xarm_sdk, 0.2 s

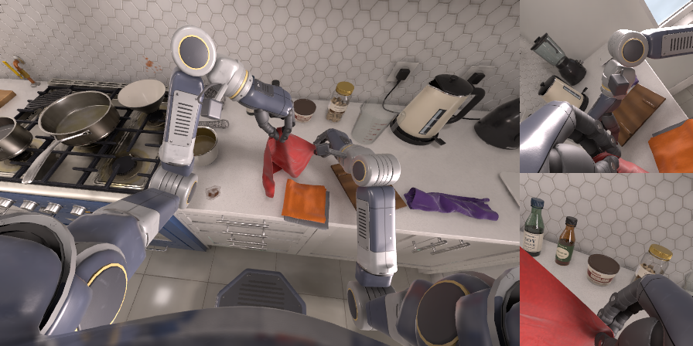R 514 -134 564, 28 33 -90, 96 -11 26, 0, tips 15 44 122, 24 54 124, 6 54 124, -10 43 56, -22 42 51. L 429 -3 708, 4 -17 -98, -10 98 -17, 0, tips 18 -48 121, 24 -57 126, 6 -50 123, -10 -43 56, -22 -42 51. Base. Head 6 57. Camera 103 7 1050, 54 5 -84, 10 -100 0
right.set_servo_cartesian([513.6, -133.6, 564.1, 163.8, -20.2, 89.4])
right.set_gripper_position(0)
right.move_thumb(15.1, 44.4, 122.0)
right.move_index(23.6, 53.9, 124.0)
right.move_middle(6.5, 53.6, 124.1)
right.move_ring(-9.8, 43.0, 55.6)
right.move_little(-21.9, 41.8, 51.0)
left.set_servo_cartesian([429.4, -3.0, 708.3, -169.9, 1.3, -173.8])
left.set_gripper_position(0)
left.move_thumb(18.4, -48.1, 121.1)
left.move_index(23.9, -56.6, 125.8)
left.move_middle(5.6, -49.8, 123.1)
left.move_ring(-10.1, -43.3, 55.8)
left.move_little(-21.9, -41.8, 50.9)
base.move(0.0, 0.0, 0.0)
head.move(5.6, 57.3)

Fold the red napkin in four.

right.set_servo_cartesian([522.6, -128.6, 576.5, 163.8, -17.7, 96.4])
right.move_thumb(17.4, 58.6, 115.7)
right.move_index(22.0, 47.4, 121.4)
right.move_middle(6.0, 46.8, 120.1)
right.move_ring(-10.2, 42.6, 55.8)
right.move_little(-21.5, 41.9, 51.2)
left.set_servo_cartesian([423.8, 2.7, 712.4, -170.0, 1.7, -173.8])
left.move_thumb(17.3, -59.2, 115.9)
left.move_index(21.4, -44.8, 121.1)
left.move_middle(5.4, -45.4, 120.7)
left.move_ring(-10.2, -43.5, 55.6)
left.move_little(-21.2, -40.9, 51.6)
base.move(-0.1, 0.0, 0.0)
